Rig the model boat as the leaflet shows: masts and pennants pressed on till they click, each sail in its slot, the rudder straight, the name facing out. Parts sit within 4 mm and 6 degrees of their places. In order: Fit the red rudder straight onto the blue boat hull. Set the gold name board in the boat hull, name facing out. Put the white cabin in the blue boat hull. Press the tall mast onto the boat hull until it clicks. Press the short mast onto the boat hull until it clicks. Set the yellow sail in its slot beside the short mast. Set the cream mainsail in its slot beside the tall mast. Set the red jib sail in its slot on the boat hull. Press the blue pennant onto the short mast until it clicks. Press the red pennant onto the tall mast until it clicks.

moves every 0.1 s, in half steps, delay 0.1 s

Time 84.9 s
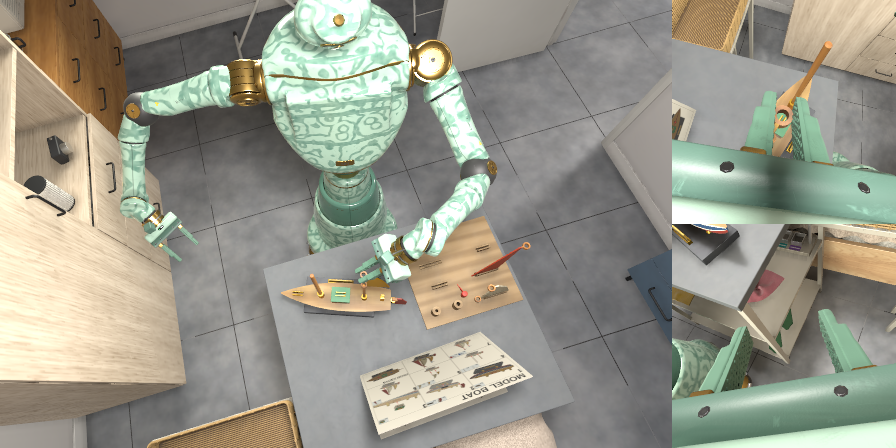C567 R368806353560562448435499424062e357726433 L506759320426563476469500595016e587748387

L500510502
L500508502
L500506500
hold
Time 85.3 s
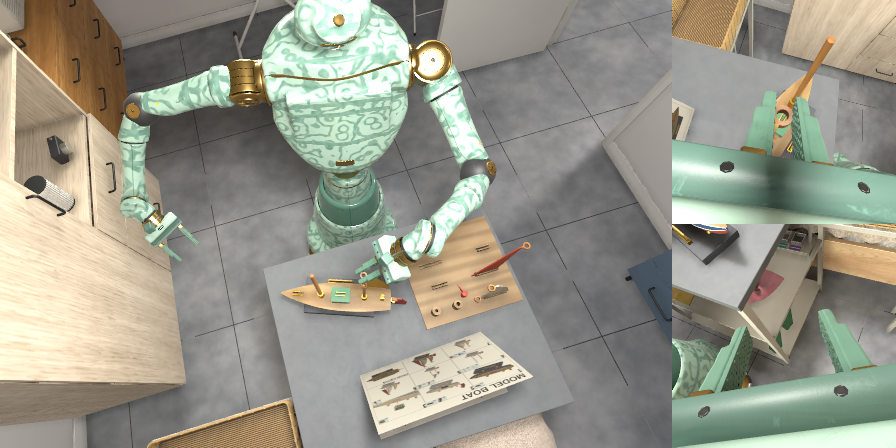C567 R368806353560562448435499424062e357726433 L506761320426563476469500595016e587749388

hold
hold
L502514500
L502530500
L500542500e492526512
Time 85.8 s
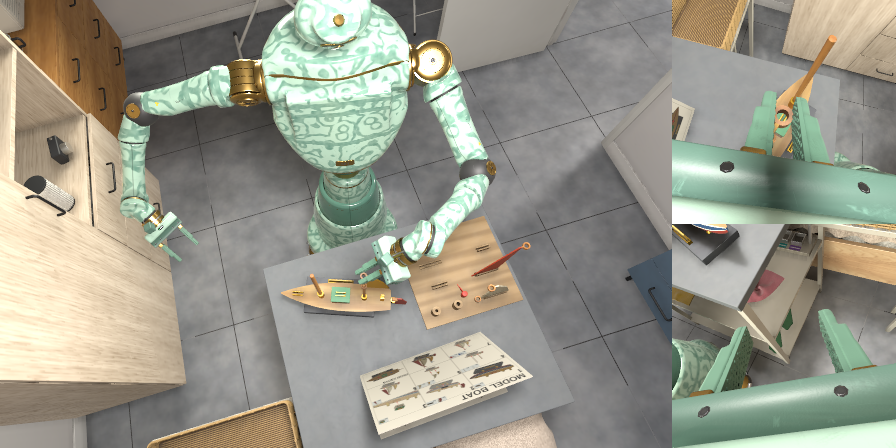C567 R368806353560562448435499424062e357726433 L506763320427564476469500595016e587750388

L500546500
L500548500
L500548500
L500548500
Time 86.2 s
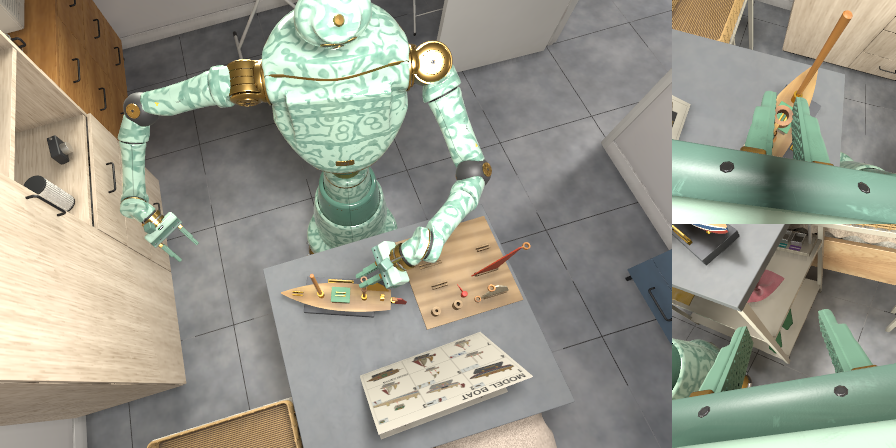C567 R368806353560562448435499424062e357726433 L506772320426563476469500595016e586755391

L500546500
L500542500
L502534500
L502520500
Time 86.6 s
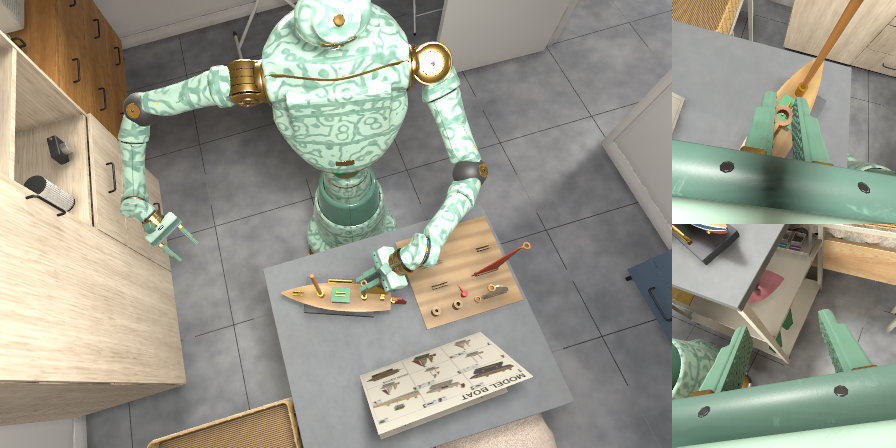C567 R368806353560562448435499424062e357726433 L506783320426563476469499595016e584759393

hold
hold
hold
L500504500
L500510502500502500500
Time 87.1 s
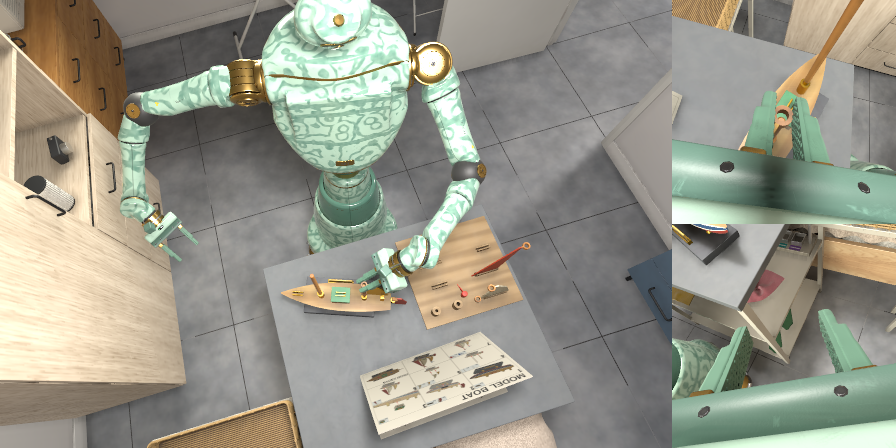C567 R368806353560562448435499424062e357726433 L506785320426563476469499595016e584760394

L500514502
L498512500
L498510500
L500510502
